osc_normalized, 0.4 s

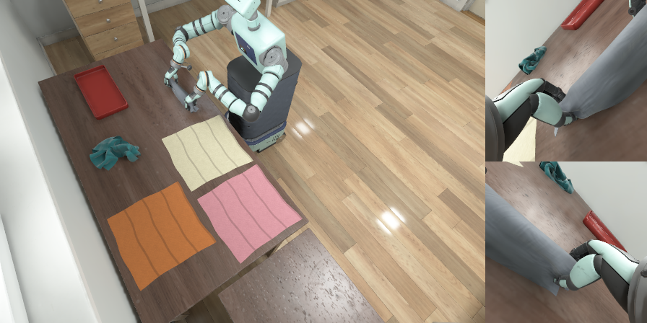R 578 -113 816, 0 5 -100, 100 0 0, 16, tips 13 24 104, 17 52 105, 3 52 106. L 567 88 816, 0 -5 -100, -100 0 0, 11, tips 12 -27 105, 18 -50 105, 3 -50 105. Base. Camera 942 1040 1965, -31 -38 -87, -82 56 5

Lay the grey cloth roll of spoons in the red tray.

[-0.002, 0.000, -0.002, 0.000, 0.000, 0.000, 1.00, 0.001, 0.006, -0.005, 0.000, 0.000, 0.000, -0.001, -0.006, -0.004, 0.011, -0.004, 0.001, 0.000, 0.000, 0.000, 0.99, 0.000, -0.006, -0.001, 0.000, 0.000, 0.000, 0.000, 0.000, 0.000, 0.000, 0.000, 0.000]
